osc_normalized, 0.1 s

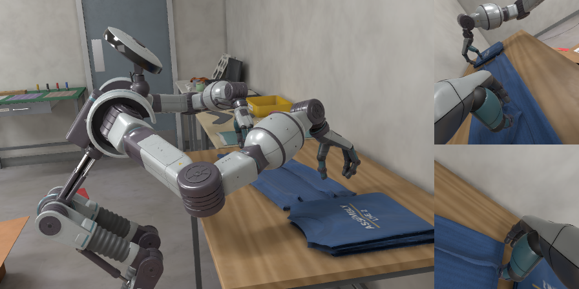R 793 -425 90, -1 0 -100, 100 0 -1, 58, tips 21 19 153, 29 97 155, 6 97 154. L 593 22 81, 0 0 -100, -16 99 0, 31, tips 21 -33 153, 30 -84 154, 6 -84 155. Base. Camera 153 -1670 608, 18 94 -28, 98 -20 -5

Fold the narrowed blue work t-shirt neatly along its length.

[0.000, 0.000, 0.000, 0.000, 0.000, 0.000, 0.02, 0.000, 0.000, 0.000, 0.000, 0.000, 0.000, 0.000, 0.000, 0.000, 0.004, -0.039, 0.027, 0.000, 0.000, -0.013, 0.49, 0.000, 0.000, 0.000, 0.000, 0.000, 0.000, 0.000, 0.000, 0.000, 0.000, 0.000, 0.000]
